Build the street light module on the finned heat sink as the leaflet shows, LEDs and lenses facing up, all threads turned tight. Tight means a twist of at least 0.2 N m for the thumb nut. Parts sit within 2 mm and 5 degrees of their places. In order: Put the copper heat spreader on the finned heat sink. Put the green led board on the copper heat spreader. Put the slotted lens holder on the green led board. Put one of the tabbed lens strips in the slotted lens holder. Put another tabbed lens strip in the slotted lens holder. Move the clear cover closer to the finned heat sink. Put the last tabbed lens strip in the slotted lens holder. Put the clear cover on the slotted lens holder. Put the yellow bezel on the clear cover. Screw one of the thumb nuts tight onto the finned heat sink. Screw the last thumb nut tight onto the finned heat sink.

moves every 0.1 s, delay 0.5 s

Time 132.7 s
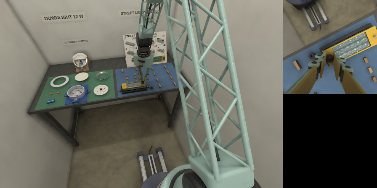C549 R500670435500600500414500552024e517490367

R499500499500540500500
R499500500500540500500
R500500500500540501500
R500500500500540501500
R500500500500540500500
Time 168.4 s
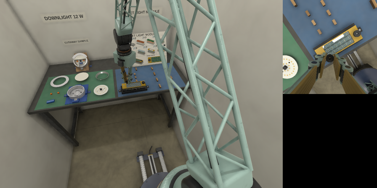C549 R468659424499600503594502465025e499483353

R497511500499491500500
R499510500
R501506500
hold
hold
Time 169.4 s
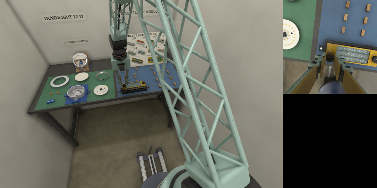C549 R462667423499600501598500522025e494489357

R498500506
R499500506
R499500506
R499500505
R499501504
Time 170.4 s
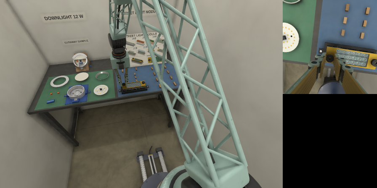C549 R461667427500600499598500522025e493491359

hold
R500500500
hold
hold
hold
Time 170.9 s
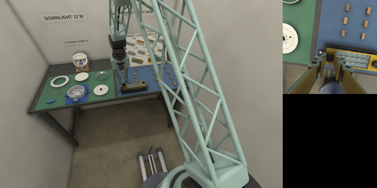C549 R461669427500600500598500522025e493493360

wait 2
R500500500500516500500
R500500500500533500500
R500500500500540500500
R500500500500540499500
R500500500500540500500
R500500500500540500500
R501500500500540500500
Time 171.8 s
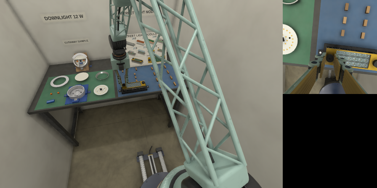C549 R461669427500600500600500506024e493492360

R500500500500539499500
R500500500500540499500
R500500500500540500500
R501500500500540500500
R501500500500540500500
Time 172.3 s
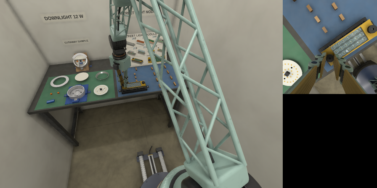C549 R461669427500600500577500436024e493492360

R501500500500540500500
R501500499500540500500
R501500500500540500500
R500500500500540499500
R500500500500540499500
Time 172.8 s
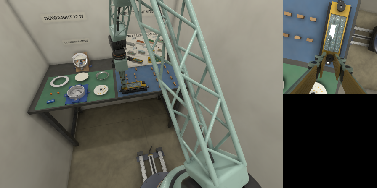C549 R461669427500600500513500401024e493492360

R500500499500540500500
R501500499500540500500
R500500499500540500500
R500500499500540500500
R500500499500541500500
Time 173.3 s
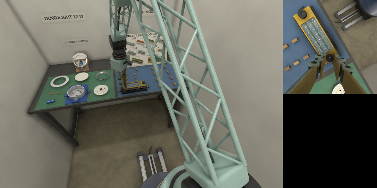C549 R461669427500600500442500419024e493493360

R500500499500540500500
R500500499499540500500
R500500499500540500500
R499500499500540500500
R499500499500540500500
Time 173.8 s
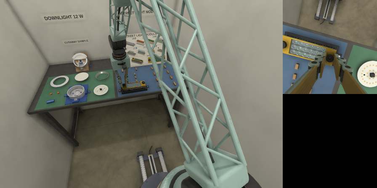C549 R461669427500600500402500480024e493492360

R499500499499540500500
R499500499500540501500
R499500499500540500500
R499500500500540500500
R499500500500540500500
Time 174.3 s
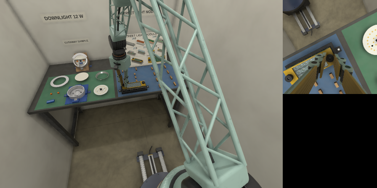C549 R461669427501600500415500553024e493492360

R499500500500540501500
R499500500500540501500
R499500500500540500500
R499500500500540500500
R499500500501540500500
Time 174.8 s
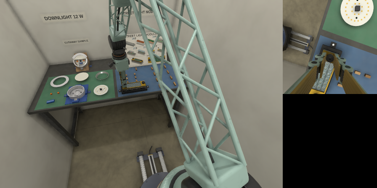C549 R461669427501600500474500596024e493493360

R499500500501538500500
R499500500501535500510
R500500500500522500509
R500500501500509500500
hold
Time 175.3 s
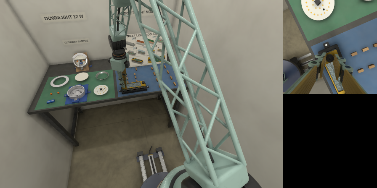C549 R461669427501600499547500588024e493493360

R500500500500498500500
R500500499500486500500
R500500500500470500500
R500500500500461500500
R500500500500460500500
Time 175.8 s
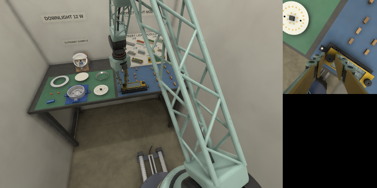C549 R461669427501600500579500561034e493493360

R500500500500460501500
R500500500500460501500
R500500500500460500500
R500500500500460500500
R500500500500460500500
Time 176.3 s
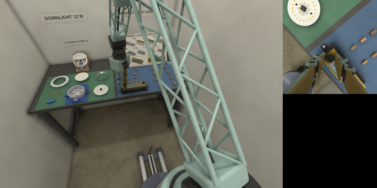C549 R461669427501600500545500589034e493493360

R500500500500460500500
R499500500500460500500
R500500500500460500500
R501500500500460500500
R500500500500460500500
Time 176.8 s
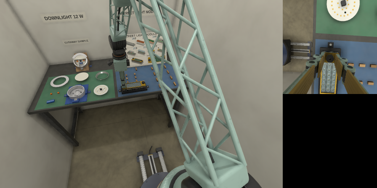C549 R461669427500600500472500596034e493492360

R500500500500460500500
R500500500500460500500
R500500500500460500500
R500500500500460500500
R500500500500460499500
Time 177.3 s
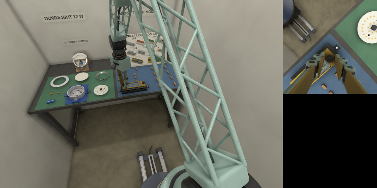C549 R461669427500600500414500550034e493492360

R500500500500460500500
R500500500500461500500
R501500500500461500500
R500500500500460500500
R500500500500460500500
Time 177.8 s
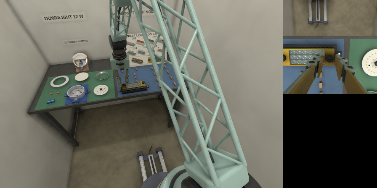C549 R461669427500600500403500478034e493492360

R500500500500460500500
R500500500500460500500
R500500500500460500500
R500500500500460500500
R500500500500460500500
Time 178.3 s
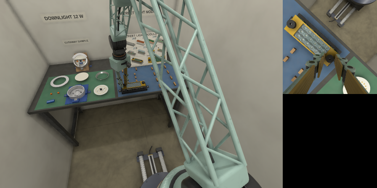C549 R461669427500600500444500417034e493492360

R500500500500460500500
R500500500500460500500
R500500500500460500500
R500500500500460500500
R500500500500460500500
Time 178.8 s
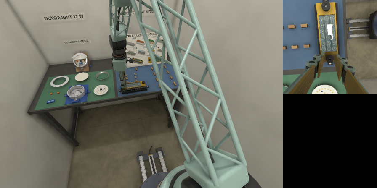C549 R461669427500600500515500401034e493492360

R500500500500460500500
R500500500500460500500
R500500500500461500500
R500500500500462500500
R500500500500465500483
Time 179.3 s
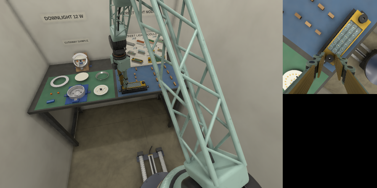C549 R461669427500600500579500439034e493492360

R500500500500475500500
hold
R500500500500498500500
hold
hold
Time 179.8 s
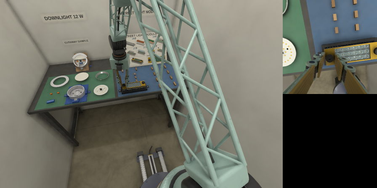C549 R461669427500600500600500507034e493492360

R500500500500517500500
R500500500500534500490
R500500500500540500500
R500500500500540500500
R500500500500540500500
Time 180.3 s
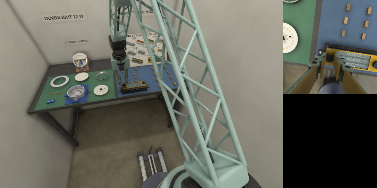C549 R461669427500600500597500523024e493492360

R500500500500540500500
R500500500500540500500
R500500500500540500500
R500500500500540500500
R500500500500540500500
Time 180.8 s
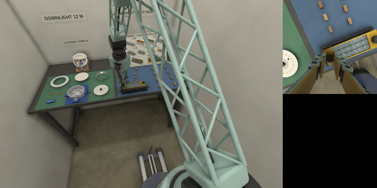C549 R461669427500600500589500455024e493492360

R501500500500540500500
R501500500500540500500
R500500500500540500500
R500500500500540500500
R500500500500540500500
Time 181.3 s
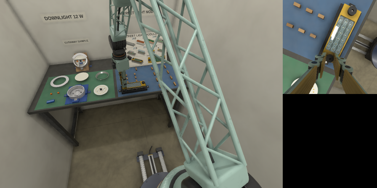C549 R461669427500600500535500406024e493493360

R500500500500540499500
R500500500500540499500
R500500500500540500500
R500500500501540500500
R500500499501540500500
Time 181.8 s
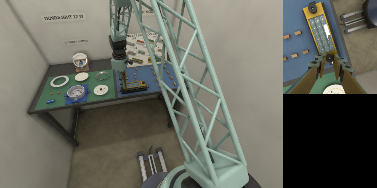C549 R461669427500600500461500408024e493493361

R500500500500541500500
R500500500500540500500
R500500500500540500500
R500500500500540500500
R500500500500540500500
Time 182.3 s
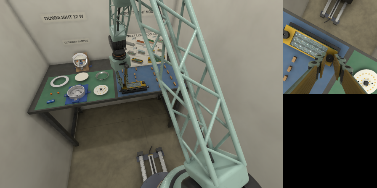C549 R461669427500600500409500459024e493492360

R500500500500540500500
R500500500500540500500
R500500500500540500500
R500500500500540500500
R500500500500540500500
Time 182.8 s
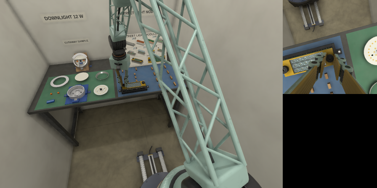C549 R461669427500600500406500533024e493493360

R499500500500540500500
R499500500501540500500
R499500500501540500500
R500500500501540500500
R500500500500540501500
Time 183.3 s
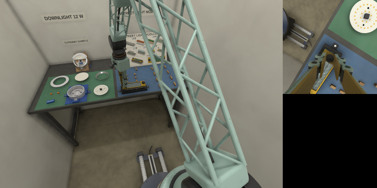C549 R461669427501600499454501589024e493493361

R500500500500540500500
R500500500500540500500
R499500500500537500500
R500500500501534500510
R500500500501522500500
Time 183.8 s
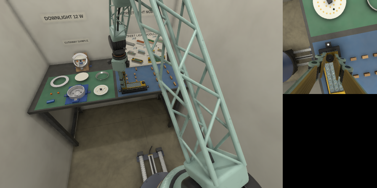C549 R461669427500600500527500596024e493493361

R500500500500509500500
hold
R500500500500498500500
R500500500500486500500
R500500500500470500500
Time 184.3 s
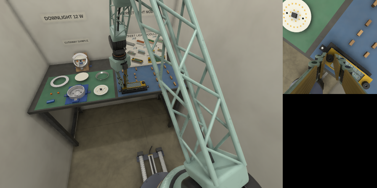C549 R461669427500600500578500563031e493493360

R500500500500461500500
R500500500500460500500
R500500500500460500500
R500500500500460500500
R500500500500460500500
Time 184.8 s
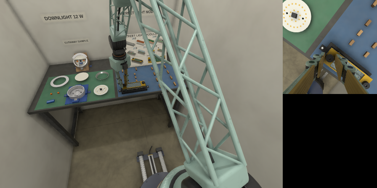C549 R461669427500600500564500577034e493493360

R500500500500460500500
R500500500499460500500
R500500500499460500500
R500500501500460500500
R500500500500460500500
